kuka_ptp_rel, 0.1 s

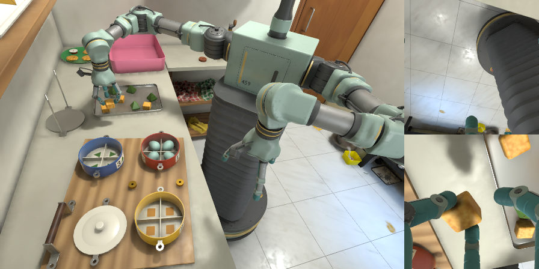R joints 76 93 -81 104 -123 102 -16, 331 -564 127, 0 0 -100, -100 8 0, 45, tips 0 -27 147, 30 18 146, -25 15 148. L joints 101 32 -88 112 -116 114 -47, 438 113 238, 0 0 -100, 0 -100 0, 142, tips 0 82 147, 71 -41 147, -71 -41 147. Torso joints 365. Base. Camera 870 133 732, -67 -29 -69, -48 87 10

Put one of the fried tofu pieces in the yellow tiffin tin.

R: PTP_REL {A1 -0.12, A2 -2.65, A3 0.63, A4 0.86, A5 -0.43, A6 0.59, A7 1.81}
R: GRIP(42.8)
